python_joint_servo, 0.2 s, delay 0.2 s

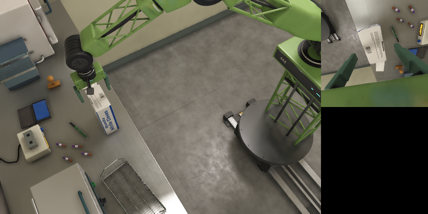R joints 16 50 70 0 59 74, 1002 -268 255, 0 0 -100, 100 0 0, 104. Torso joints 816. Camera 1066 454 1259, -22 -46 -86, -87 49 -4
arm.servo_j([0.277, 0.877, 1.229, -0.001, 1.035, 1.292])
arm.gripper.move(0.104)
torso.move(0.816)

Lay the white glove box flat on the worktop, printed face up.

arm.servo_j([0.278, 0.897, 1.251, -0.001, 0.992, 1.286])
